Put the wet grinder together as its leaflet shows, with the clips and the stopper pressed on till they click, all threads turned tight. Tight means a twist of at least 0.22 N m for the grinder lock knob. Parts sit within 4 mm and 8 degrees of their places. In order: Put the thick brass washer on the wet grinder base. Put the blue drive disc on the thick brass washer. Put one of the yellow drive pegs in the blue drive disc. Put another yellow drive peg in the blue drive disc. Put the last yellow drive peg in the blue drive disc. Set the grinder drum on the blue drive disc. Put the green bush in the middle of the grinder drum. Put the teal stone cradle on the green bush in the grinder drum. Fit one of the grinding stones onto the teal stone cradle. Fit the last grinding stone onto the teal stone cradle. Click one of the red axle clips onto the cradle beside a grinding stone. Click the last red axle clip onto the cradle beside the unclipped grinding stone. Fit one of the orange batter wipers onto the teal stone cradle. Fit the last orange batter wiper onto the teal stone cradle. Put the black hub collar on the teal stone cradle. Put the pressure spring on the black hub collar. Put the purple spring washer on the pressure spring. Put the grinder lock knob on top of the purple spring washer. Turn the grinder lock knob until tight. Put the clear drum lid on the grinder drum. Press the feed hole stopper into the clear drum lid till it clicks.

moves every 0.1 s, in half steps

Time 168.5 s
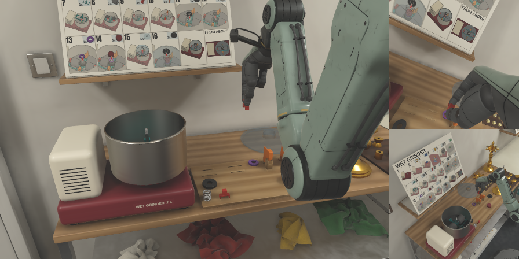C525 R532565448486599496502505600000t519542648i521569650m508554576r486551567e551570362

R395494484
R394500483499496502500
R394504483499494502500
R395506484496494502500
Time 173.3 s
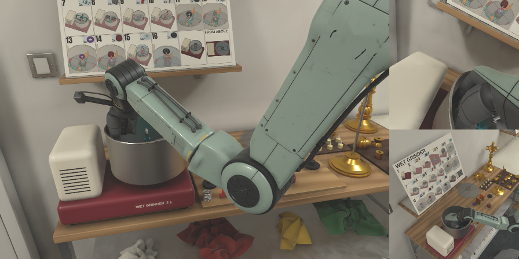C525 R441592433481598498488499599001t521542648i522568650m508554576r486551567e523568355

hold
hold
R502512497
R502498497t500515496i502486495
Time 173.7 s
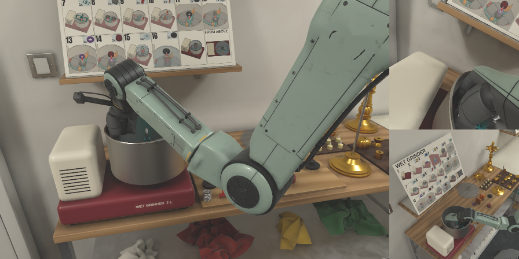C525 R441592432482598498487499599001t520542648i522569650m508554576r486551567e523568354

R502496501t500505499i501495498
Rt501500500i500499500
Rt501499500i500501500
R501502498
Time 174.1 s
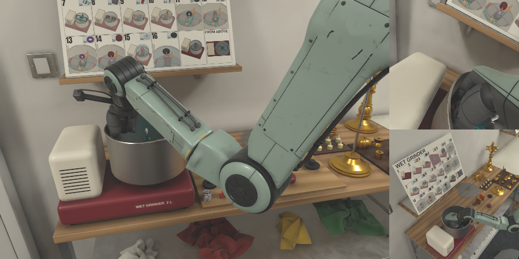C525 R442591432482598498488500599004t520539649i521570650m508554576r486551567e523568355

Rt500499500i500501500
Rt500497500i499502500
Rt500496499i499504499
hold
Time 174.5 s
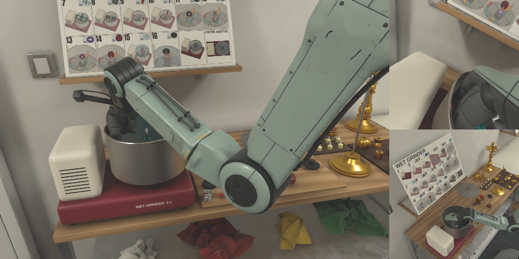C525 R442592432482598497488500599008t520536648i521572650m508554576r486551567e523568355

Rt501500500
R500496500t500502500m500500501r500499501
R499474502
R503452499t500501500r500500501
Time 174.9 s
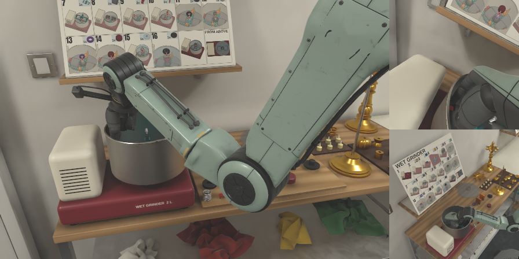C525 R442588432482598498488500599008t521537648i521575649m508554577r486551568e522567355

R516444489502494497500i500501500m500501504r500499505
R530446476506488494500t499498501i500502501m500499508r500499506
R551450461511480490500m500499505r500498508
R572454450514472488500m500497506r500499506
